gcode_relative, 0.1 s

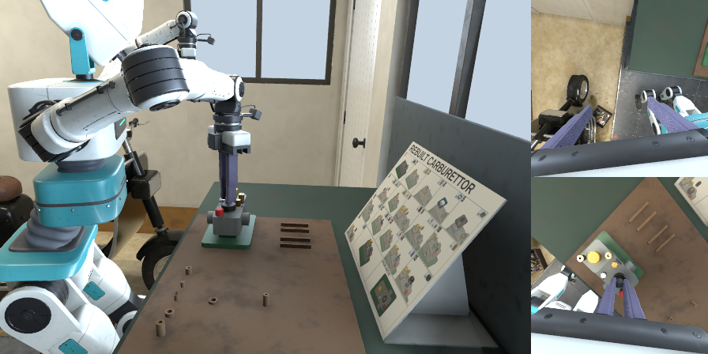R 406 -171 129, 0 0 -100, 37 -93 0, 16. L 336 414 318, 0 0 -100, 0 -100 0, 128. Base. Camera 293 -1062 455, 21 93 -29, 98 -22 2

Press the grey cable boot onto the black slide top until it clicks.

T1 G91 G1 X0.0 Y0.0 Z0.0 A0.0 B0.0 C0.0 S31.1
